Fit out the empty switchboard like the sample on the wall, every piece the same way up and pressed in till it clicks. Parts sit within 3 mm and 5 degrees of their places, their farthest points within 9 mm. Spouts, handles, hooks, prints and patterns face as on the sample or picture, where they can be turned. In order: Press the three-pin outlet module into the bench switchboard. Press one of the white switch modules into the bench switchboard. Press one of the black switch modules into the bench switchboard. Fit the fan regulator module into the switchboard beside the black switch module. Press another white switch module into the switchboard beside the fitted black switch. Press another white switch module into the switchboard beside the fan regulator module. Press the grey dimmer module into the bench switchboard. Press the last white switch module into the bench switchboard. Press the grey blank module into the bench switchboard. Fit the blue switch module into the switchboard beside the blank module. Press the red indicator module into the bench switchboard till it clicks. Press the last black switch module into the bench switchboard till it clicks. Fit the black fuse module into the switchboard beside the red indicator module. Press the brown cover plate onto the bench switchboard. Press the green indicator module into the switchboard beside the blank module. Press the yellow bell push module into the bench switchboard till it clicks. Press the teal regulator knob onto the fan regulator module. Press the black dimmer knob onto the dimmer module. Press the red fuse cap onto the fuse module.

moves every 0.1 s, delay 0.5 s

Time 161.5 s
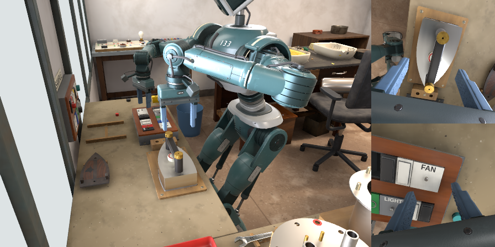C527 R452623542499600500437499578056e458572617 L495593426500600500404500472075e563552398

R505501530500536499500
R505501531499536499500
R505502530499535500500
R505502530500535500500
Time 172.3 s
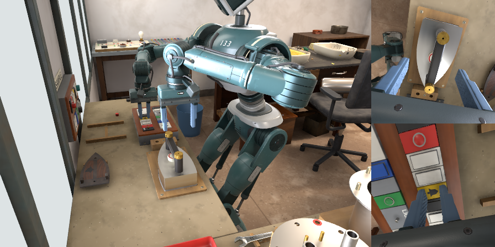C527 R455628515500600501404500471021e450574590 L495593426500600500404500472075e563552398

R513500554500500500500
R512501553
R512502552
R511503548
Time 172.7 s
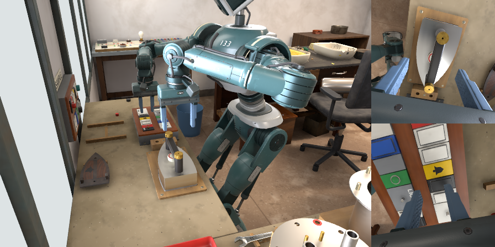C527 R457623525500600500404500471036e452571600 L495593426500600500404500472075e563552398

R509503536
R506503523
R502502511
hold
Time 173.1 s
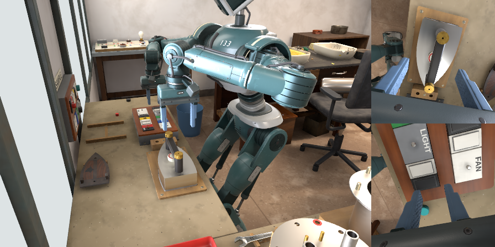C527 R462623545500600500404499471036e462569624 L495593426500600500404500472075e563552398

R500501500
hold
hold
hold
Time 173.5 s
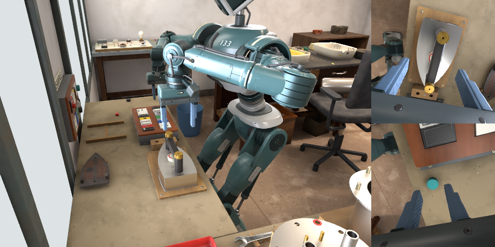C527 R466625565500600500404499471036e475565640 L495593426500600500404500472075e563552398

R499504500
R499509500
R500514501
R500517501
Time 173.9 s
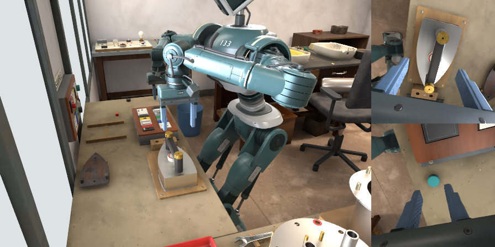C527 R467625566500600500404500471036e476565640 L495593426500600500404500472075e563552398

R499518501
R499518500
R500515500
R501512500
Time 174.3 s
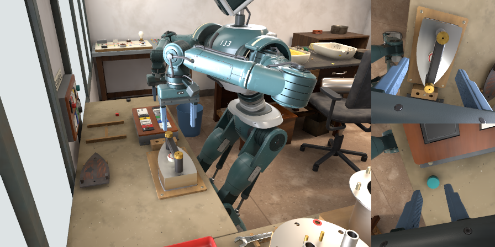C527 R466628565500600500404500471036e476566640 L495593426500600500404500472075e563552398

R500507500
R500504500
hold
hold
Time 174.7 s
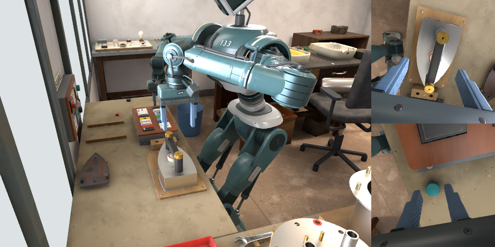C527 R466635566500600500404500471036e476568640 L495593426500600500404500472075e563552398

R500500500500500500479
hold
hold
hold
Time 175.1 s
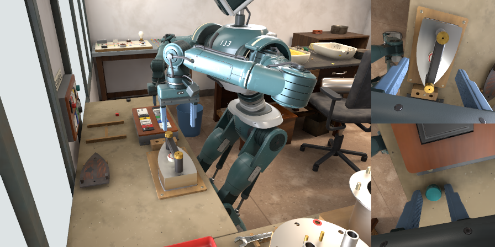C527 R466638566500600500404500471036e476569639 L495593426500600500404500472075e563552398

hold
hold
R500496500
R499490499
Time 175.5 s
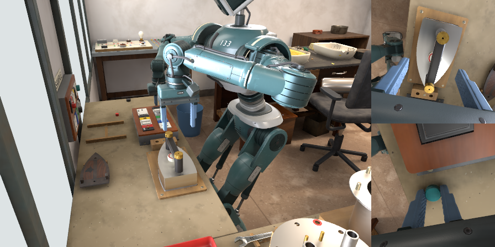C527 R466638566500600500404500471023e476569639 L495593426500600500404500472075e563552398

R496479493e493493495
R492469486
R486466475
R480470466
R477481461
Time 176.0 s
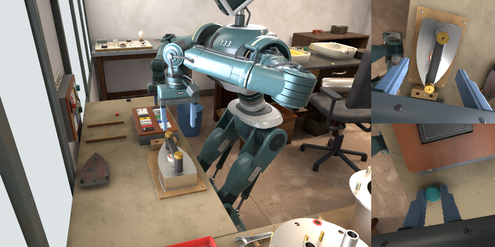C527 R466637566500600500404500471022e476569639 L495593426500600500404500472075e563552398

R476491460
R478498463
R481502468
R487504478
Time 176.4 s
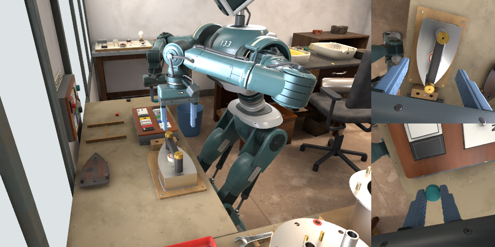C527 R463626560500600500404500471022e470567634 L495593426500600500404500472075e563552398

R492503488
R496502495
hold
hold
